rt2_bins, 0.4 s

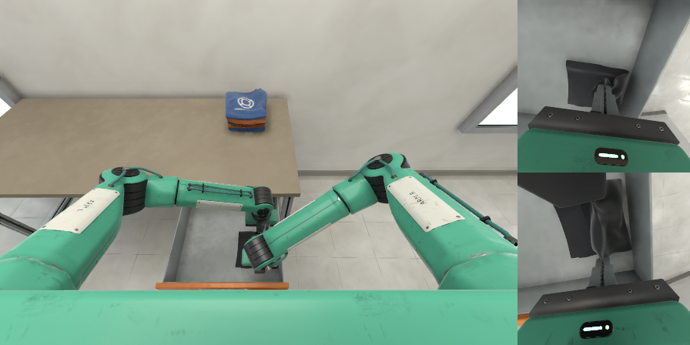R 334 -4 740, 14 0 -99, -2 -100 0, 3. L 453 -9 739, -5 0 -100, -2 -100 0, 2. Base. Head 0 52. Camera 131 0 1519, 61 0 -79, 0 -100 0

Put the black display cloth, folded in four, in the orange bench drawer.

0 129 141 116 128 127 129 241 129 142 116 130 127 130 255 128 128 128 128 128
